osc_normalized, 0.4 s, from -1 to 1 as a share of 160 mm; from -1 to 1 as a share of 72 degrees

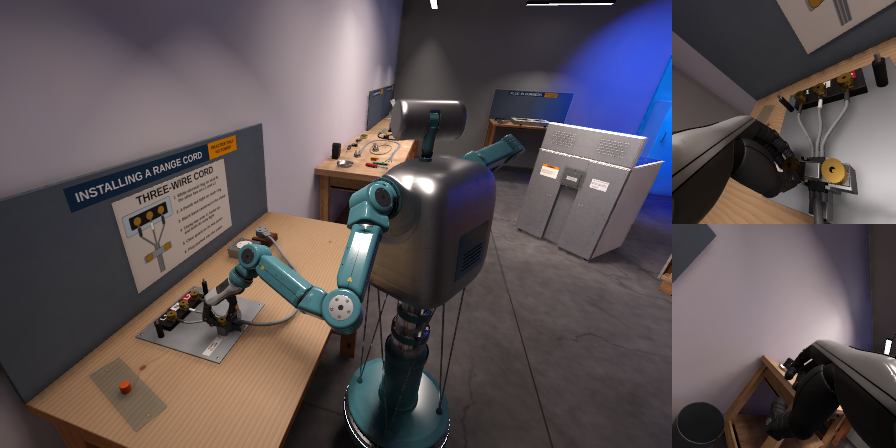R 376 -499 132, 65 2 -76, 76 -16 64, 18, tips 17 23 106, 17 70 108, 6 44 75. L 244 621 61, 0 0 -100, -31 -95 0, 15, tips 14 -33 124, 23 -64 125, 6 -62 125. Base. Camera -474 868 723, 65 -61 -45, -67 -74 4

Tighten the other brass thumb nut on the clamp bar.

[0.000, 0.000, 0.000, 0.000, 0.000, 0.000, 0.61, 0.000, 0.000, 0.000, 0.000, 0.000, 0.000, 0.000, 0.000, 0.000, -0.002, 0.005, -0.002, 0.000, 0.001, -0.174, 1.00, 0.005, -0.054, -0.037, -0.002, 0.035, -0.017, -0.002, 0.029, -0.014, 0.000, 0.000, 0.000]
